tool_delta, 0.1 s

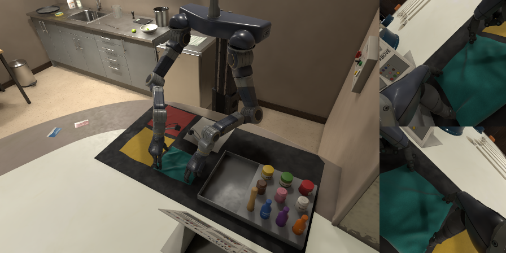R -182 966 822, 10 99 10, -32 12 -94, 96, tips 15 -12 123, 24 106 124, 6 106 126, -10 40 66, -21 39 60. L -16 967 729, 3 99 14, 67 -13 73, 96, tips 15 12 123, 24 -106 124, 7 -106 125, -10 -40 66, -21 -39 59. Base. Camera 989, -3 67 74, 100 4 0

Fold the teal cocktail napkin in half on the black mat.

R498511501501500500500t500500500i500500500m500507499r500500500l501500500 L496490500499500499500t500500500i500500500m499495500r500500500l500500499 B500500500
